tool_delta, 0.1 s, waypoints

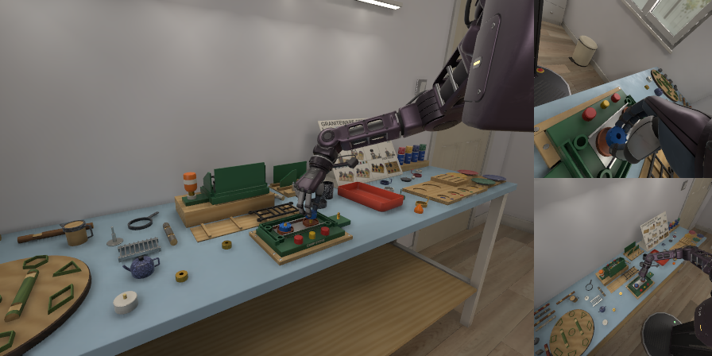R 117 291 644, 0 100 0, -71 0 -70, 22, tips 11 20 104, 20 55 106, 5 55 105, -8 36 47, -18 35 43. Base. Camera 355, 0 29 96, 100 1 0

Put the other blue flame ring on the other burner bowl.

R500500503500500500485t502519495i498488496m500496498r500498502l501499500 B500499500
